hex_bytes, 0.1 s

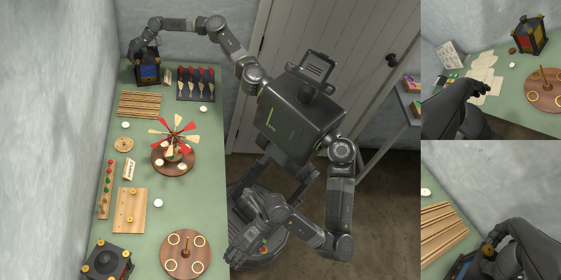R -229 1346 1414, 1 100 0, -94 1 -33, 28, tips 15 25 124, 24 68 126, 6 68 125, -10 40 65, -21 39 59. L 223 1234 434, 0 100 0, 74 0 67, 96, tips 15 12 123, 21 -106 124, 4 -106 125, -13 -107 122, -28 -104 102. Base. Camera 1521, 8 81 57, 99 -10 0

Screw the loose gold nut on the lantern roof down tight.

7FA80380580A7FD68ACDD8008008008007EE801800800800800800800800800800800800800800800800000800800800800800800800800800800800800800800800800800800
